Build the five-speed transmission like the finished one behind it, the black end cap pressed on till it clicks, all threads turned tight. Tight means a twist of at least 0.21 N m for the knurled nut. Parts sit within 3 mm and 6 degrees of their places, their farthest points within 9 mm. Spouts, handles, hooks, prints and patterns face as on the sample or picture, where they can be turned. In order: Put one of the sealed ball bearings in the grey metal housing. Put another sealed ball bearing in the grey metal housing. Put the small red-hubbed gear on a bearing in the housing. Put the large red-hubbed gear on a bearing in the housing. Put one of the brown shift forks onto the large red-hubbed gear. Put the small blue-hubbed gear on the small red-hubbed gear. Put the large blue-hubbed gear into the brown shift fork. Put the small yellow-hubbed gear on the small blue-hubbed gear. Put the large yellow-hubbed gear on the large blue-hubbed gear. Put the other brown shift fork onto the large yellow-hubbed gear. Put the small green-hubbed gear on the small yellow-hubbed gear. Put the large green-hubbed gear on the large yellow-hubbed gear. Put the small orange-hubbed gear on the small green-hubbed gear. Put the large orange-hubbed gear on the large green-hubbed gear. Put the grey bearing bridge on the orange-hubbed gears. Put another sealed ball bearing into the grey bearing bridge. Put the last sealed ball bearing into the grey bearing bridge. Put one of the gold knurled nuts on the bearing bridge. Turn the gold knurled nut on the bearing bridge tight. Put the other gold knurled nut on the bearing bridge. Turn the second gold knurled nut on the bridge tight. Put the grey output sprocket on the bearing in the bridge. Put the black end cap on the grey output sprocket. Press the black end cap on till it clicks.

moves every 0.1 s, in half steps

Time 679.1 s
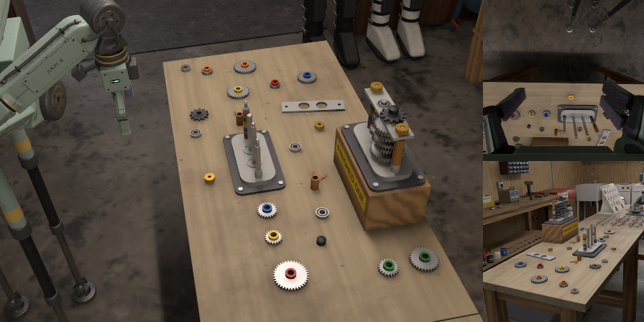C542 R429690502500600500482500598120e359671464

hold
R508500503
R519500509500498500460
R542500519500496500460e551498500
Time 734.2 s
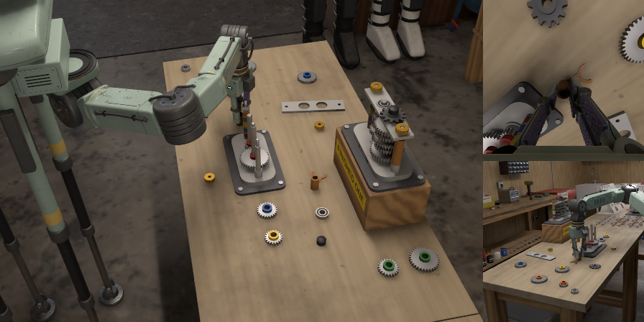C542 R490750577500600500550500586020e461684491

hold
hold
hold
R500498500
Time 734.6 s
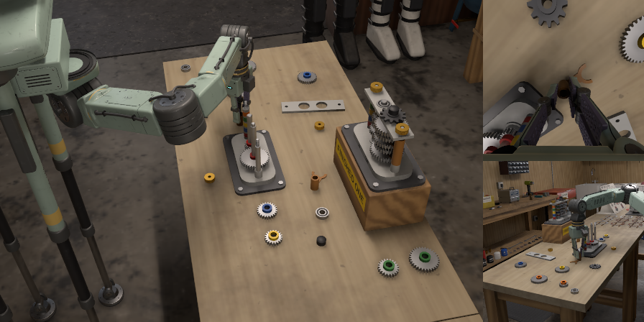C542 R490750577500600500550500586019e461684491

R500488500
R500474498
R499450494500498500500
R496428485
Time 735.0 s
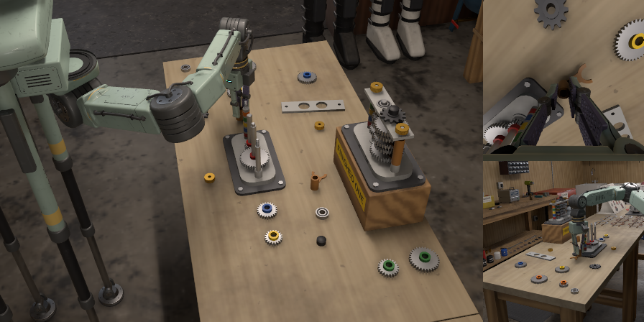C542 R489743576500600500550500587019e460682491

R494412473500496500500e470464483
R492408460500494500500e461462476
R490412448500492500500e456470469
R490418438500492502500e455480464
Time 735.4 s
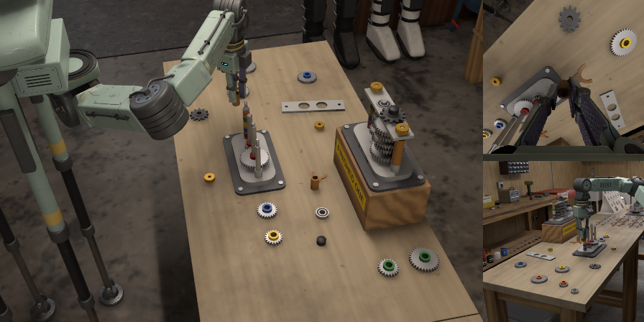C542 R488724567501600501546499589019e452675486

R493426428498492502500e452488460
R499432421498490500500e451492462
R504440414498490500500e453500462
R508450410500492502500e455506462
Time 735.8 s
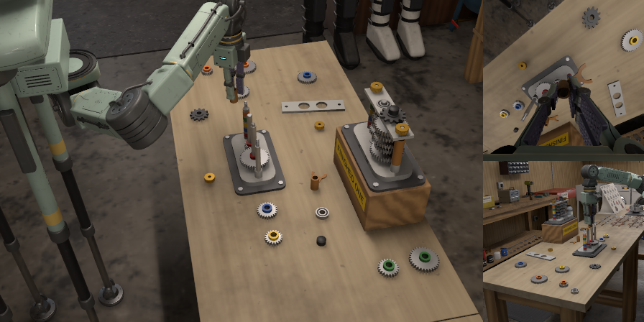C542 R487710550501600500540499592019e442673477

R519462404500492502500e459510465
R528474403498492500500e466516470
R536488402498492500500e463504476
R542500405498492500500e460492481
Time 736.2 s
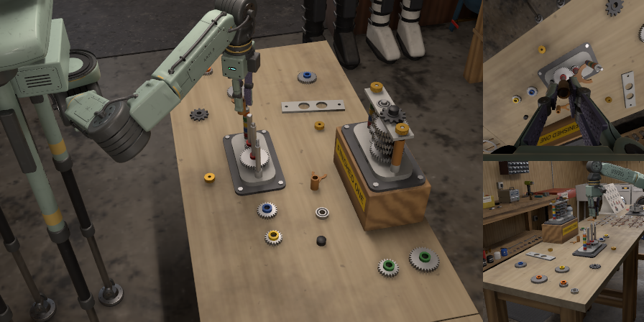C542 R494705530500600501534499594019e434675471

R544514416498494500500e476500486
R542526430498496500500e492516489
R531528458
R518524479
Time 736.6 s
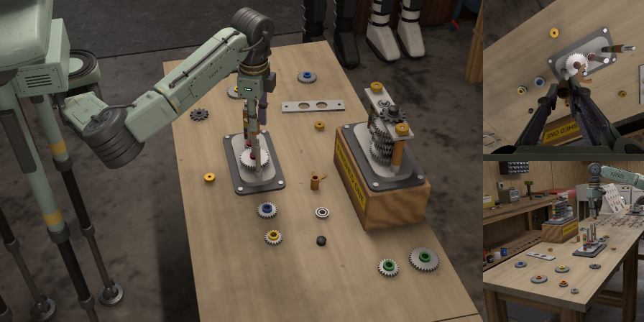C542 R501710517500600500532500595019e431677468

R507514493500498498500
hold
hold
hold
hold
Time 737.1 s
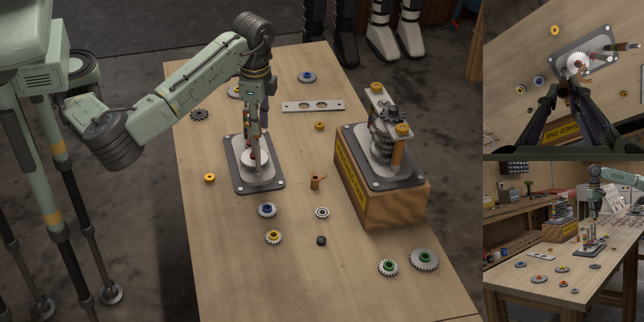C542 R501711517500600500531500595019e431679468

R500508502
R500518502
R500528500500498500500
R500534500
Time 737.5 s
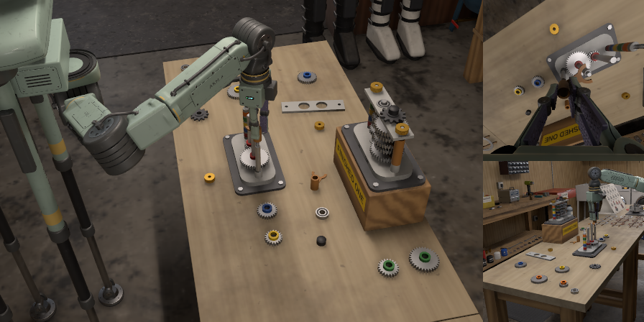C542 R501716517500600500530500595019e431681467

R500536500e495512493
R500540500e488496496
R498552500e485492495
R500566500e489508492
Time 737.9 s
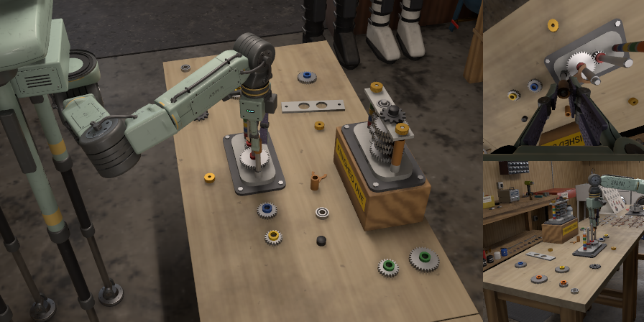C542 R501726517500600500530500595019e429681466

R500574500e496526489
R500570500e502534490
R500552500e503526494
R500528500
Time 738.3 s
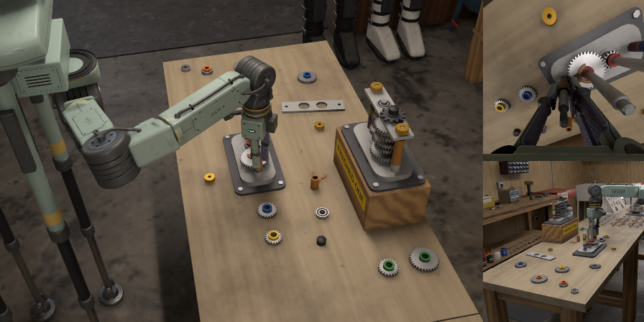C542 R501739517500600500530500595019e429687464

R498512500
hold
hold
R500500500500500500511
hold
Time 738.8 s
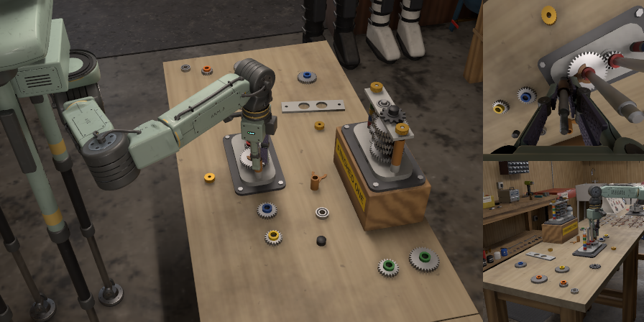C542 R501739517500600500530500595019e428688464

hold
hold
R500498500
R500486500
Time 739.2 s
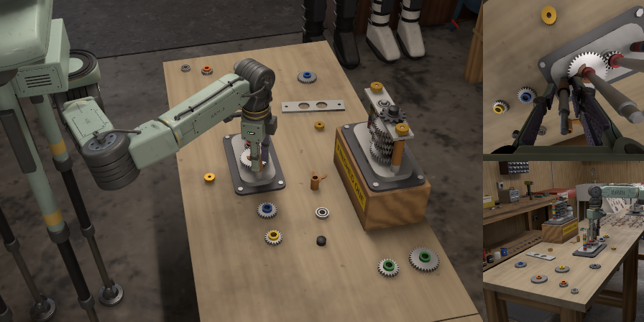C542 R501739517500600500530500595030e428688464

R500470500
R500442500
R500420500e498458512
R500412500
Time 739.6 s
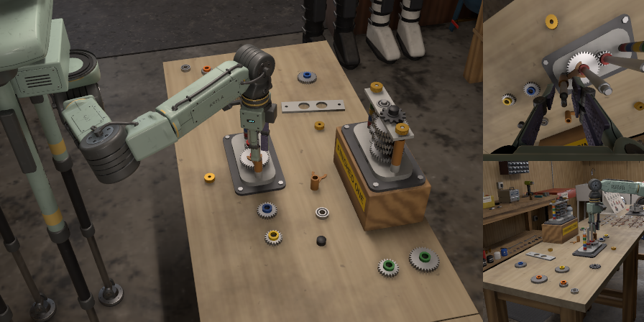C542 R501728517501600500530500595030e428682465

R500420500
R501444494500492502500
R503468484500482502500
R504484472500470500500
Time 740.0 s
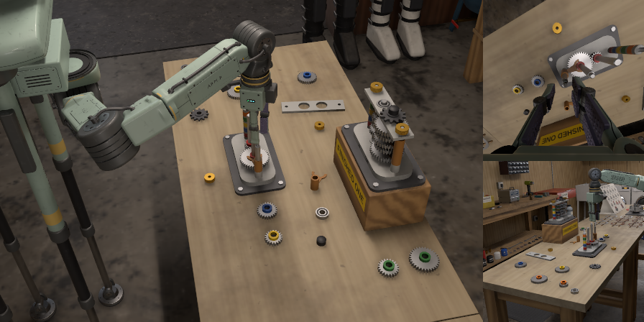C542 R501715515500600500524500597030e429678467

R506490464500464500512e493508493
R507496459500462500500e491510492
R507504459498462500500e491510492
R506512461498462500500e485498494
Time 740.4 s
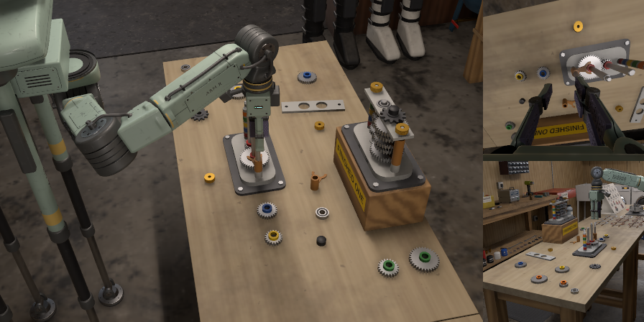C542 R503714507500600500497500600042e427680465

R506518462500462500500e483496493
R506522464500460500500e487508492
R505526466500460500500e493520491
R507530471500462500500e493518491
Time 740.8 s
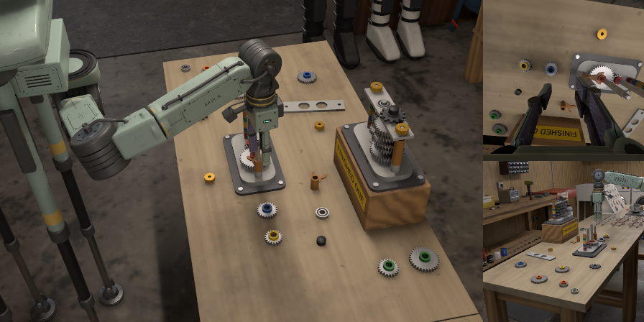C542 R504719500500600500469500595042e425681464

R504532474498462500500e487502494
R504534476498462500500e487502494
R503536478500462500500e491516492
R505538481500462500500e495526491
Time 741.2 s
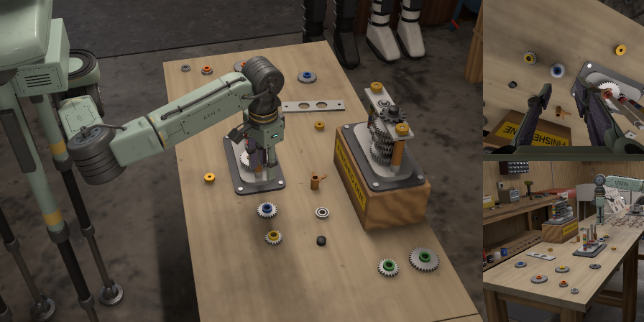C542 R505726495500600500444500583042e423683462

R503540482500462500500e497528491
R502540486500462500500
R502540486500462500500
R502542488500460498500
